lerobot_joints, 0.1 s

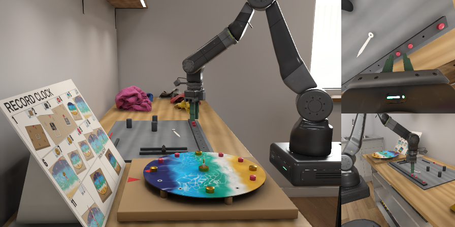R joints 20 34 92 0 54 10, 472 -218 62, 0 0 -100, -50 -87 0, 26. Torso joints 413. Base. Camera 607 1142 344, -2 -98 -19, -100 3 0
{"j1.pos": 19.9, "j2.pos": 33.9, "j3.pos": 92.1, "j4.pos": 0.2, "j5.pos": 53.8, "j6.pos": 10.1, "grip.pos": 23, "t1.pos": 413.2, "forward.pos": 0.0, "left.pos": 0.0, "turn_left.pos": 0.0}

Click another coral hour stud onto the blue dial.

{"j1.pos": 19.9, "j2.pos": 34.7, "j3.pos": 92.5, "j4.pos": 0.2, "j5.pos": 52.8, "j6.pos": 10.1, "grip.pos": 23, "t1.pos": 413.2, "forward.pos": 0.1, "left.pos": -0.1, "turn_left.pos": 0.0}
